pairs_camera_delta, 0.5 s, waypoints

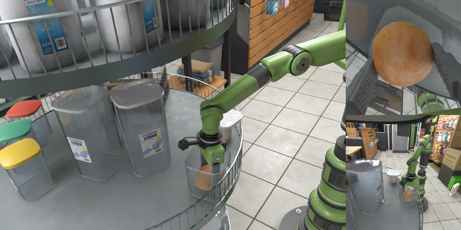R 114 191 911, 4 85 52, -27 -49 83, 74. Camera 716, -10 -83 -54

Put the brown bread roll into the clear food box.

position x=+0 y=+5 z=+2 rotation rx=-0.1 ry=-0.1 rz=+0.1 grip=+13
